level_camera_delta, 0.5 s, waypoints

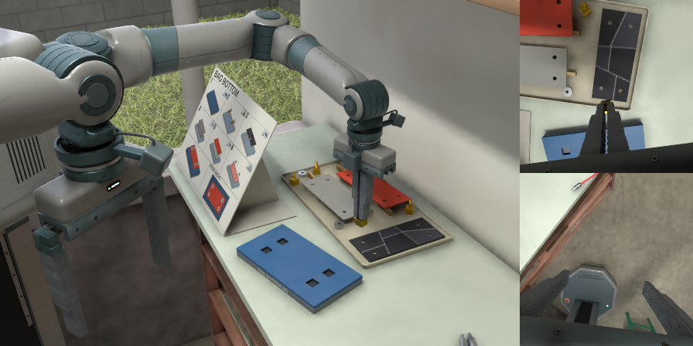R -190 457 531, 0 100 0, -57 0 -82, 128. L 182 705 1036, 1 100 0, 63 0 -77, 4. Camera 809, -3 50 87, 100 5 0

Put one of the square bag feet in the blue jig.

R500500500 L402509396499501501496
